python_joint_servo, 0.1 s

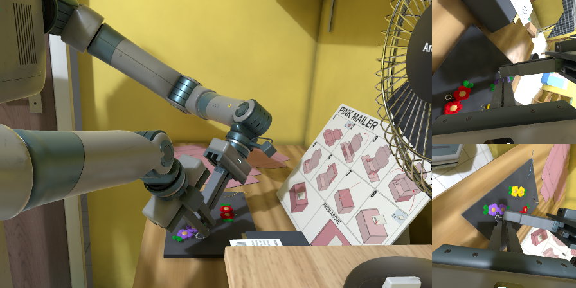R joints 67 42 -96 114 -127 39 -69, 566 -43 43, 28 58 -76, 38 66 64, 13. L joints 54 23 -67 84 -85 80 20, 545 -18 42, -35 -54 -76, -38 -66 64, 2. Torso joints 750. Base. Camera 677 -667 416, -15 94 -30, 98 17 5
right.servo_j([1.168, 0.731, -1.682, 1.990, -2.217, 0.675, -1.201])
right.gripper.move(0.013)
left.servo_j([0.951, 0.396, -1.162, 1.467, -1.490, 1.390, 0.353])
left.gripper.move(0.002)
torso.move(0.750)
base.move(0.000, 0.000, 0.000)

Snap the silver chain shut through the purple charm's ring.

right.servo_j([1.167, 0.731, -1.682, 1.988, -2.216, 0.674, -1.202])
left.servo_j([0.951, 0.395, -1.162, 1.465, -1.489, 1.390, 0.352])
left.gripper.move(0.000)
